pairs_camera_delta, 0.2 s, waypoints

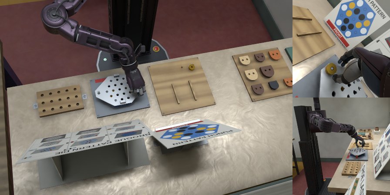R -36 -39 1167, -9 41 91, 50 81 -32, 32, tips 13 17 104, 19 62 105, 5 61 105, -8 34 55, -18 33 50. Base. Camera 1908, 9 -42 -90

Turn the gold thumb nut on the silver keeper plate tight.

position x=+22 y=-7 z=+6 rotation rx=-0.2 ry=-0.1 rz=+0.1 grip=+1 thumb thumb_x=+0 thumb_y=+0 thumb_z=+0 index index_x=+0 index_y=+0 index_z=+0 middle middle_x=+0 middle_y=+1 middle_z=+0 ring ring_x=+0 ring_y=+0 ring_z=-1 little little_x=+1 little_y=+0 little_z=+0 | base forward=+0 left=+0 turn_left=+0.0
